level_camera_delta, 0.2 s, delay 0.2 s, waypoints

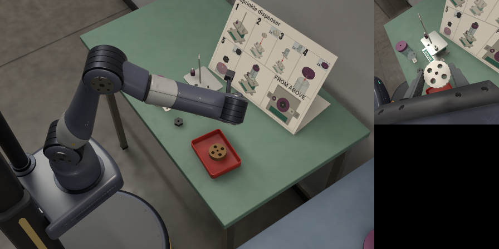R 31 1160 932, -15 70 70, 98 1 21, 56. Camera 1361, -4 81 59, 100 5 0

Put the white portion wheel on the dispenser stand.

R476451585500497500491
